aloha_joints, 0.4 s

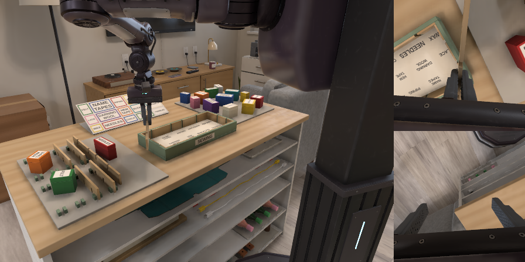R joints 92 80 -99 112 -84 -2 123, 394 -378 167, -1 0 -100, 0 100 0, 110. L joints 97 79 -115 110 -72 -5 111, 386 386 114, 0 0 -100, 16 99 0, 5. Torso joints 766. Base. Camera -489 490 467, 87 -28 -41, -31 -95 0
[1.693, 1.379, -2.012, 1.921, -1.261, -0.088, 1.937, 0.05, 1.601, 1.388, -1.723, 1.955, -1.458, -0.041, 2.138, 1.00, 0.766, 0.000, 0.000, 0.000]

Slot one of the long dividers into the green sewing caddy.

[1.700, 1.090, -2.032, 1.912, -1.216, -0.060, 1.650, 0.00, 1.603, 1.391, -1.722, 1.958, -1.460, -0.040, 2.138, 1.00, 0.766, 0.000, 0.000, 0.000]
